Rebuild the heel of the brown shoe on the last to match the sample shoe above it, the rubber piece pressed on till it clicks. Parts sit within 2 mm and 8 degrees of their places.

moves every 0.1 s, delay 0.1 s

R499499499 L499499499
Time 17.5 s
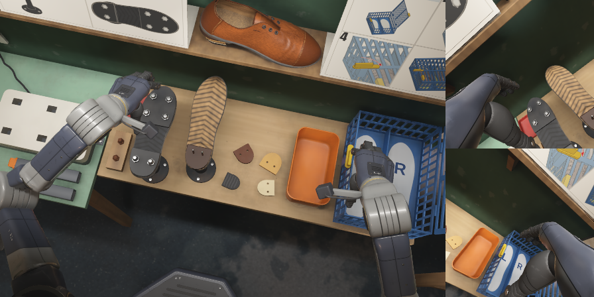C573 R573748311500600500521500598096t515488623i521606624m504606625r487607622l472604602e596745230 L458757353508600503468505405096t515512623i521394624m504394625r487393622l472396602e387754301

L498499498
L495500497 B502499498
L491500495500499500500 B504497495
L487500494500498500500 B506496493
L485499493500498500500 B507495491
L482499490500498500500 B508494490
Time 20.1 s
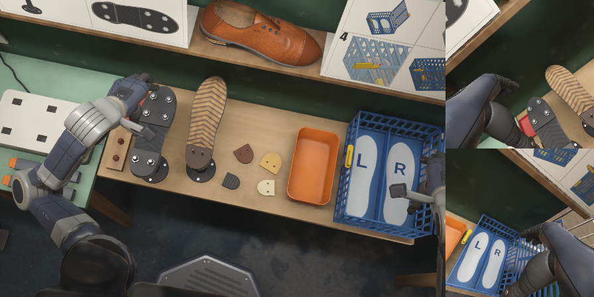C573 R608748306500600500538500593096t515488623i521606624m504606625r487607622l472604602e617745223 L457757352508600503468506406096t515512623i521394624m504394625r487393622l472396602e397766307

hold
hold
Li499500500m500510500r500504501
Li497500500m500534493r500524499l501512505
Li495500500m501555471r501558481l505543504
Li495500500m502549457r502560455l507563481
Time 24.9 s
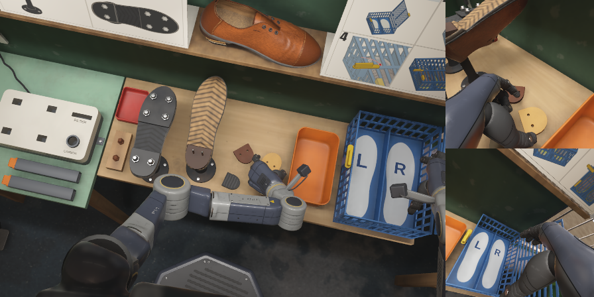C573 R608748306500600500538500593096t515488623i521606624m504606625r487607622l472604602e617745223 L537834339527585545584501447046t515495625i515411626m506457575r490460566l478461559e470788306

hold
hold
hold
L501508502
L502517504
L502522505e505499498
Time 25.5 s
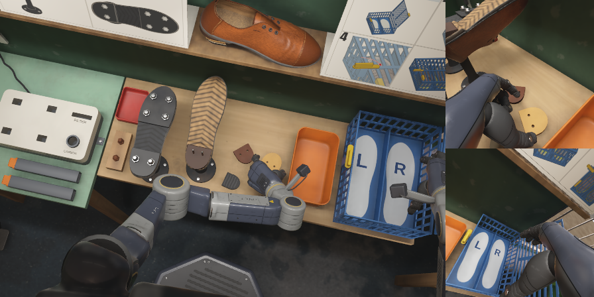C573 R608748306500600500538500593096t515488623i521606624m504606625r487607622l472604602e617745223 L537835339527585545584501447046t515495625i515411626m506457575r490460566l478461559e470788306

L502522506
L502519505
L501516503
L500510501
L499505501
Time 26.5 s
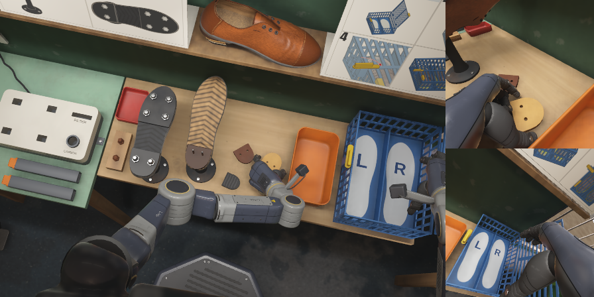C573 R608748306500600500537500593096t515488623i521606624m504606625r487607622l472604602e617745223 L539847342528585545584501446046t516495625i515411626m506457575r490460566l478461559e473789304

L499501500500500501500t499489500i500510500
Li500510500
Lt499489500i500510500
Lt498499500i500501500m500500499r500500499
Lt498498500i500502500m500500497r500500497l501500498
Lt498496500i500503500
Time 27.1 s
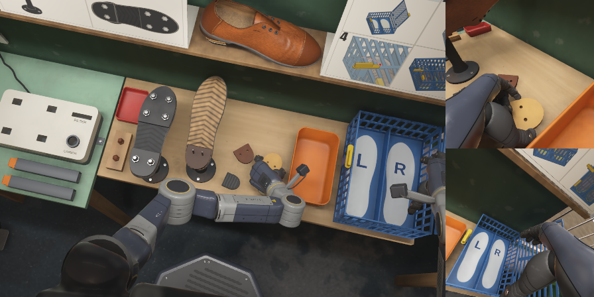C573 R608748306500600500538500593096t515488623i521606624m504606625r487607622l472604602e617745223 L539847342528585545584501446037t517490625i515418626m506457575r490460566l478461559e473789304

Lm500500497r500500497l500500497
Lm500500497r500500497
hold
hold
L498496499
L497490498500501501500m500500499r500499499l501499499
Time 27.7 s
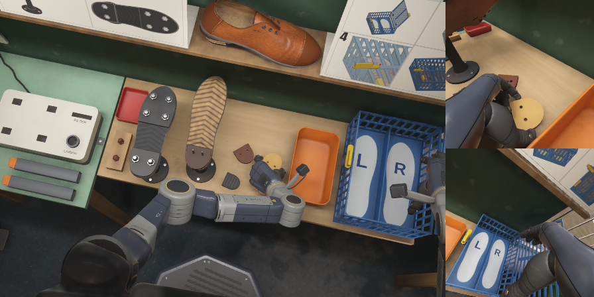C573 R608748306500600500538500593096t515488623i521606624m504606625r487607622l472604602e617745223 L539847342528585545584501446038t517490625i515418626m506457569r490460561l478460556e473789304

L495482497500503500500
L492478497500506500500t501496500
L491478498500510500500
L490480499500513500500e474500511
L489482500500516500500e470499511
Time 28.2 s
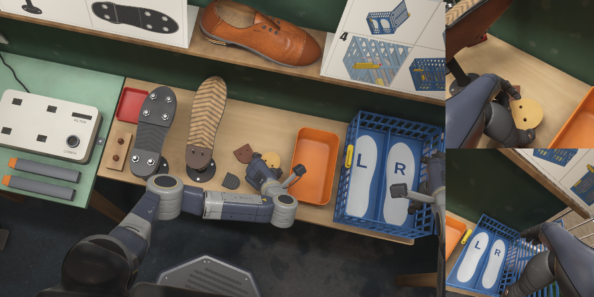C573 R608748306500600500538500593096t515488623i521606624m504606625r487607622l472604602e617745223 L536837341533585541577501437037t515490625i515418626m506457569r490459561l479459555e466789306

L489484501500517500500e467499510
L490485501500518501500
L491485501500519501500
L492484501500519500500
L493484500500518500500e470491508
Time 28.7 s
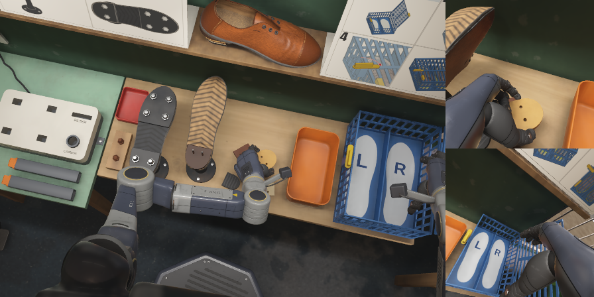C573 R608748306499600500537500593096t515488623i521606624m504606625r487607622l472604602e617745223 L532829341544586528552501414037t515490625i515418626m506457569r490459561l479459555e448789311

L494484500500518500500e472488509
L494484501500518500500e473487509
L494485501500518500500t502496499e473486508
L495485500500519501500e474483508
L495485500500519501500e474481508
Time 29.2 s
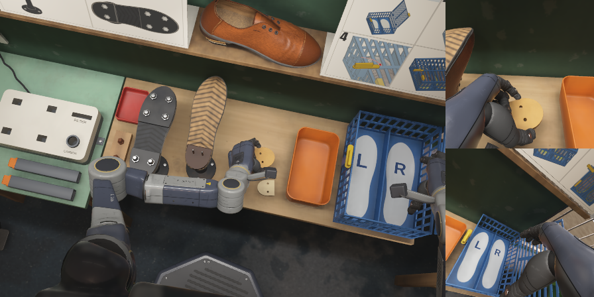C573 R608748306500600500538500593096t515488623i521606624m504606625r487607622l472604602e617745223 L529821341550586511519502402037t516489624i515418626m506457569r490459561l479459555e432783316

L494485501500519500500e474480507
L493485501500518500500e474478507
L492486501500518500500e476475507
L493486502500519500500e477472507
L492487502500519500500e479468507
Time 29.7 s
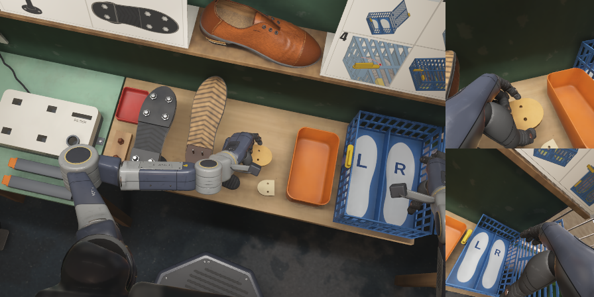C573 R608748306500600500538500593096t515488623i521606624m504606625r487607622l472604602e617745223 L526813341550587494484502401037t517489624i515418626m506457569r490459561l479459555e419771319

L491488502500519500500t499496500i500504499
L491488502499518500500
L490488503499518500500
L490489502500519500500e495445510
L490489503500517500500e499446508
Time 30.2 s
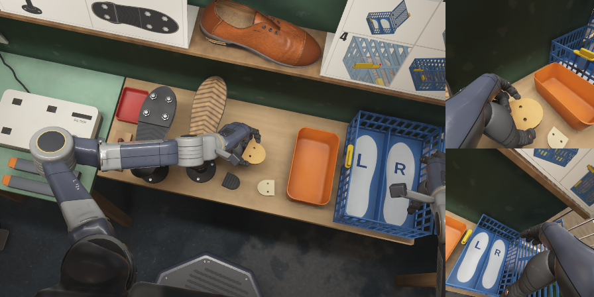C573 R608748307500600500538500593096t515488623i521606624m504606625r487607622l472604602e617745223 L522807342544587476450501413037t516489624i515418625m506457569r490459561l479459555e409751323

L491490503500515499500e501461504
L491491504500514499500e495488498
L490491504500515500500e490518493
L490491502499517500500e489532491
L489491502499518500500
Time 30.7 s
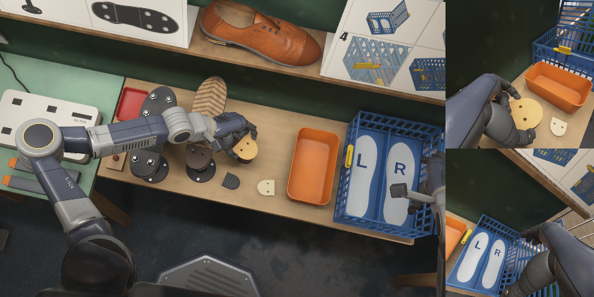C573 R608748306500600500538500593096t515488623i521606624m504606625r487607622l472604602e617745223 L516802344535587465428501431037t516489624i515418625m506457569r490459561l479459555e406738323

L488491503499519500500
L488491504499519499500
L488491504500520499500
L487491504500520500500
L487492504499519500500e514500508
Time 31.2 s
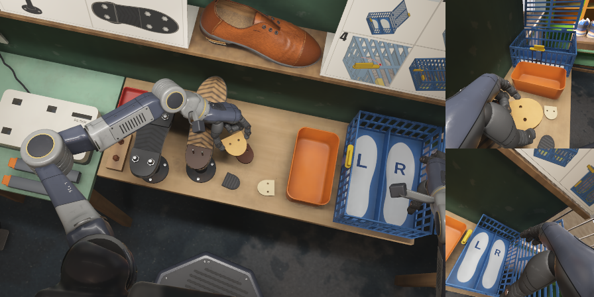C573 R608748307500600500538500593096t515488623i521606624m504606625r487607622l472604602e617745223 L509797346521586453408501460037t516489624i515418625m506457569r490459561l479459555e406750322

L487492505499518500500e516497510
L488492505500519500500e517495510
L488493505500519500500
L488493506500518500500
L488494505499517500500
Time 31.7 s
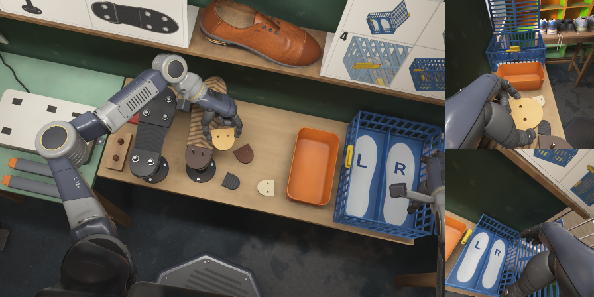C573 R608748307500600500538500593096t515488623i521606624m504606625r487607622l472604602e617745223 L502793349504585448400502495037t516489624i515418625m506457569r490459561l479459555e414749326

L489495504499515500500
L491496503500513501500
L493496502500510501500
L495497501500507500500
L496498501500505500500
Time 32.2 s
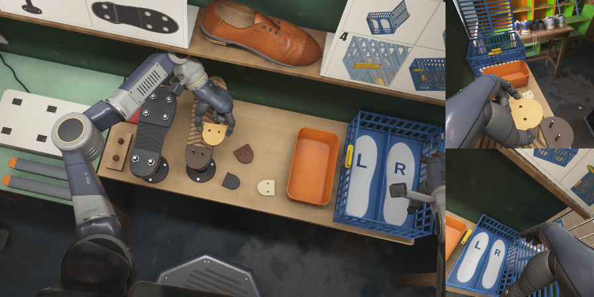C573 R608748307500600500538500593096t515488623i521606624m504606625r487607622l472604602e617745223 L497791351491585448402501519037t516489624i515418625m506457569r490459561l479459555e423747330

hold
hold
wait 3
L500500498
hold
hold
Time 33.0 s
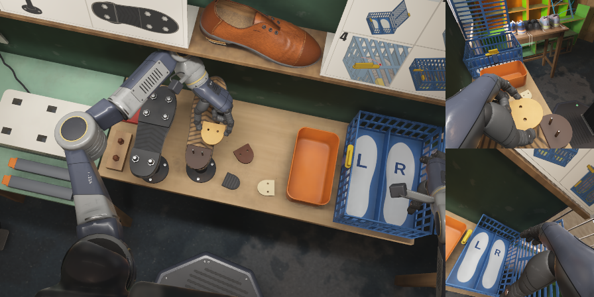C573 R608748307500600500538500593096t515488623i521606624m504606625r487607622l472604602e617745223 L497791352489585448402501522037t516489624i515418625m506457569r490459561l479459555e425747331

L498500498
L494500494
L490500489499500501500e489497497
L486500484
L484501482498500501500
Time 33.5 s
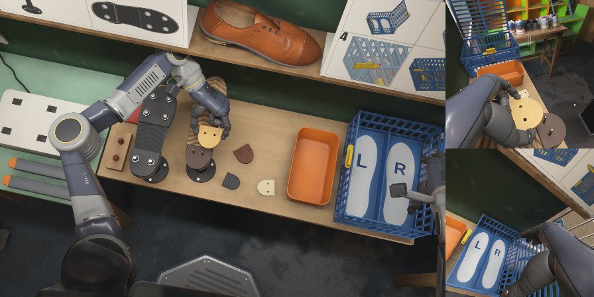C573 R608748307500600500537500593096t515488623i521606624m504606625r487607622l472604602e617745223 L494791349489584447402500522037t516489624i515418625m506457569r490459561l479459555e422746330

L485503482498500501500
L487504484
L489506488499500501500
L492507491
L496506495
